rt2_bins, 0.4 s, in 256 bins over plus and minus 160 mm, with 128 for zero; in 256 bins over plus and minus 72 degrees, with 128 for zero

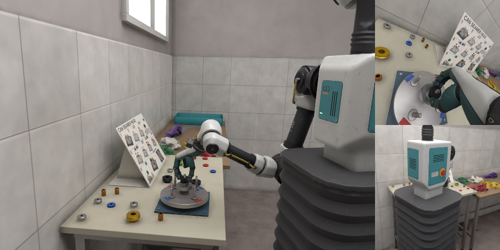R 418 -335 958, 0 1 -100, 70 -72 0, 30, tips 15 24 124, 24 68 125, 6 69 125, -10 43 56, -22 42 50. Base. Camera 569 703 1379, -15 -97 -20, -99 15 2

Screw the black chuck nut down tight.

0 126 127 132 128 128 205 143 128 122 129 128 134 128 128 133 128 128 128 130 127 128 130 128 128 128
